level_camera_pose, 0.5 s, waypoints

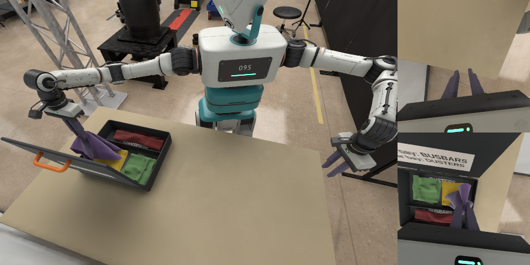R -500 585 442, -2 100 -7, -96 0 27, 9. L 505 663 312, 1 100 0, -11 0 99, 28. Base. Camera 780, -2 79 61, 100 2 0
R375646360498600493404500527009 L626666328501600500489500599028 B500500500

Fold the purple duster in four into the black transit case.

R386625358492596474404500529006 L626665328499600500489500599028
